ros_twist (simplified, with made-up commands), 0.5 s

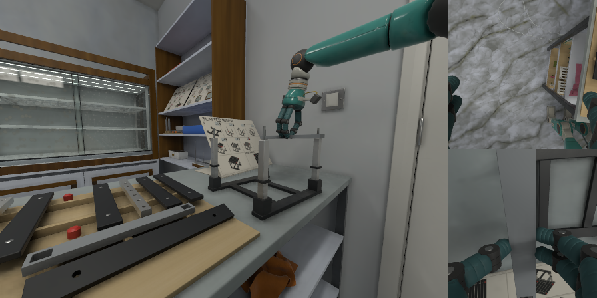R 393 -621 182, 15 2 -99, 19 98 5, 23, tips 0 -20 145, 12 20 146, -12 20 147. L 510 464 355, 26 0 -97, -1 -100 0, 126, tips 0 75 145, 12 -74 147, -12 -74 147. Base. Head -46 6. Camera 168 -66 185, 69 -71 -10, -72 -70 0

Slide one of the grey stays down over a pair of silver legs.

right_twist: {linear: {x: 0.001, y: -0.002, z: 0.017}, angular: {x: -0.01, y: -0.01, z: 0.00}}
right_gripper: {position: 0.008}
right_thumb: {thumb_x: 0.000, thumb_y: 0.000, thumb_z: 0.000}
right_index: {index_x: 0.000, index_y: 0.000, index_z: 0.000}
right_middle: {middle_x: 0.000, middle_y: 0.000, middle_z: 0.000}
left_twist: {linear: {x: 0.000, y: 0.000, z: 0.000}, angular: {x: 0.00, y: 0.00, z: 0.00}}
left_gripper: {position: 0.126}
left_thumb: {thumb_x: 0.000, thumb_y: 0.000, thumb_z: 0.000}
left_index: {index_x: 0.000, index_y: 0.000, index_z: 0.000}
left_middle: {middle_x: 0.000, middle_y: 0.000, middle_z: 0.000}
cmd_vel: {linear: {x: 0.000, y: 0.000}, angular: {z: 0.000}}
head: {pan: 0.00, tilt: 0.00}
